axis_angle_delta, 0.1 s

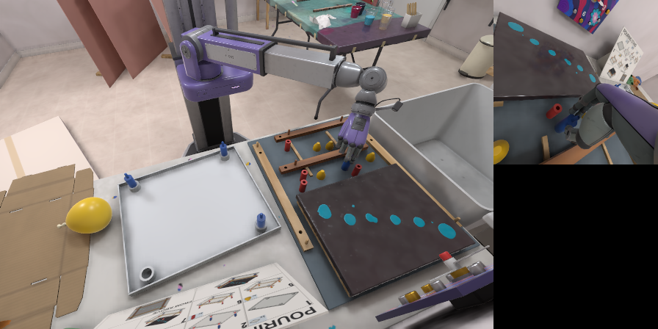R 737 321 74, 0 0 -100, 71 -71 0, 21, tips 15 29 122, 24 65 123, 7 65 123, -9 32 78, -18 32 70. Base. Camera 1109 -143 639, -62 19 -76, 33 94 -3

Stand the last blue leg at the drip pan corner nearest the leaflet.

position: 0.0 0.0 -0.9; gripper: 1.6; thumb: 0.0 0.1 0.0; index: 0.0 -0.4 0.0; middle: 0.0 -0.4 0.0; ring: 0.0 0.0 -0.1; little: 0.1 0.1 0.0
base: 0.0 0.0 0.0
